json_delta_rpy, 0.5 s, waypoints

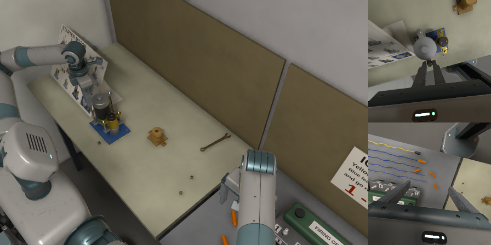R 424 -428 317, 0 0 -100, 0 100 0, 128. L 436 388 192, 0 0 -100, -22 -98 0, 20. Base. Camera 11 -585 1202, 47 45 -76, 69 -72 1

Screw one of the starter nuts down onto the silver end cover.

{"right": {"position": {"x": -0.5, "y": -0.3, "z": 0.0}, "rotation": {"roll": 0.1, "pitch": 0.0, "yaw": 0.0}}, "left": {"position": {"x": -0.5, "y": -0.2, "z": 1.7}, "rotation": {"roll": -0.1, "pitch": -0.2, "yaw": 72.7}}, "base": {"forward": 0.0, "left": -0.1, "turn_left": 0.0}}
